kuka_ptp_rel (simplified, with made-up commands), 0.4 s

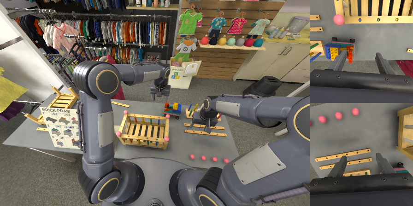R joints -42 17 -43 123 -12 45 15, 353 -217 192, 0 0 -100, 11 99 0, 70. L joints -29 43 -4 80 -17 66 28, 501 19 239, 1 -1 -100, 11 99 0, 70. Torso joints 541. Base. Camera 48 7 769, 62 6 -78, 10 -100 0

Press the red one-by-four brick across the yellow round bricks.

R: PTP_REL {A1 0.10, A2 0.04, A3 0.00, A4 0.06, A5 0.01, A6 -0.12, A7 -0.08}
L: PTP_REL {A1 -0.28, A2 -2.94, A3 -0.01, A4 2.17, A5 -0.03, A6 0.80, A7 -0.04}
